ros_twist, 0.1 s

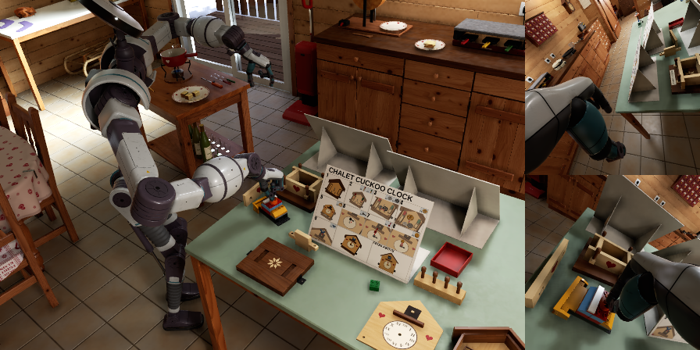R 540 -265 108, 0 -1 -100, 86 51 0, 0, tips 16 50 151, 26 58 153, 9 56 80. L 575 301 350, 0 -1 -100, -97 26 0, 46, tips 21 -12 153, 21 -104 154, 8 -54 93. Base. Camera 446 -1797 1295, 3 82 -58, 99 -10 -9

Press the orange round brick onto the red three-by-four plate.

right_twist: {linear: {x: 0.001, y: 0.009, z: 0.050}, angular: {x: 0.00, y: 0.00, z: 0.00}}
right_gripper: {position: 0.000}
right_thumb: {thumb_x: 0.000, thumb_y: 0.000, thumb_z: 0.000}
right_index: {index_x: 0.000, index_y: 0.000, index_z: 0.000}
right_middle: {middle_x: 0.000, middle_y: 0.000, middle_z: 0.000}
left_twist: {linear: {x: 0.000, y: 0.000, z: 0.000}, angular: {x: 0.00, y: 0.00, z: 0.00}}
left_gripper: {position: 0.046}
left_thumb: {thumb_x: 0.000, thumb_y: 0.000, thumb_z: 0.000}
left_index: {index_x: 0.000, index_y: 0.000, index_z: 0.000}
left_middle: {middle_x: 0.000, middle_y: 0.000, middle_z: 0.000}
cmd_vel: {linear: {x: 0.000, y: 0.000}, angular: {z: 0.00}}
